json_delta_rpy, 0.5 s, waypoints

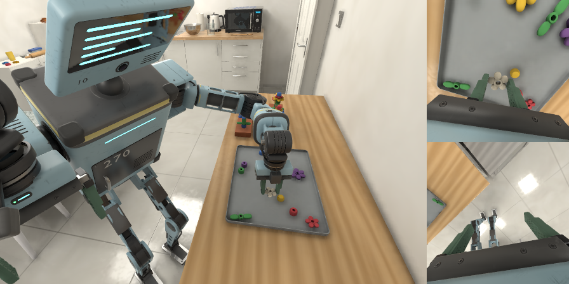R 420 -269 1145, 0 0 -100, 0 -100 0, 110. L 518 255 845, 1 0 -100, 78 62 1, 40. Base. Camera 712 -247 1429, -54 61 -58, 77 64 -5

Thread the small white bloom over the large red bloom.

{"right": {"position": {"x": -0.1, "y": 0.1, "z": 0.4}}, "left": {"position": {"x": -77.5, "y": 92.9, "z": 32.0}, "rotation": {"roll": 0.2, "pitch": 0.4, "yaw": 1.6}, "grip": 0.34}}
